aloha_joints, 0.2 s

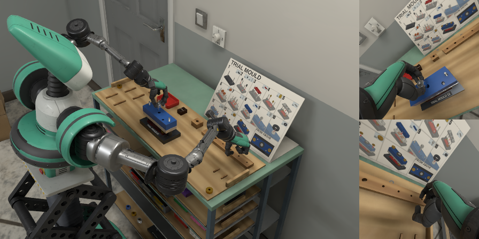R joints 89 69 -88 97 58 -59 52, 584 -368 60, 0 0 -100, 97 -26 0, 11, tips 17 28 106, 17 65 107, 6 43 74, -10 40 66, -22 39 59. L joints 121 28 -105 116 70 -76 92, 467 1 154, -1 0 -100, -100 1 1, 16, tips 15 -30 124, 24 -62 125, 6 -62 125, -10 -43 55, -22 -42 51. Torso joints 239. Base. Camera -306 -1141 1121, 49 63 -61, 79 -61 0
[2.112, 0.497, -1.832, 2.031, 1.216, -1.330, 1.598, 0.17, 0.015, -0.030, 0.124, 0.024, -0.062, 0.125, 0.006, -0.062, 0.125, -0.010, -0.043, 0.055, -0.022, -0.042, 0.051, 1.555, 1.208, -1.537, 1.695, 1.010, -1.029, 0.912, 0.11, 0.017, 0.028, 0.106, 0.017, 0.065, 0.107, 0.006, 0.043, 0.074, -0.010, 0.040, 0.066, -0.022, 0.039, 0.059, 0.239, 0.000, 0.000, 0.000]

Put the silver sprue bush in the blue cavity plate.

[2.104, 0.492, -1.836, 2.032, 1.205, -1.328, 1.608, 0.02, 0.017, -0.045, 0.120, 0.023, -0.056, 0.123, 0.006, -0.056, 0.122, -0.010, -0.044, 0.055, -0.021, -0.042, 0.051, 1.555, 1.208, -1.537, 1.694, 1.010, -1.029, 0.912, 0.12, 0.017, 0.028, 0.106, 0.017, 0.066, 0.107, 0.006, 0.043, 0.074, -0.010, 0.040, 0.066, -0.021, 0.039, 0.059, 0.239, 0.000, 0.000, 0.000]
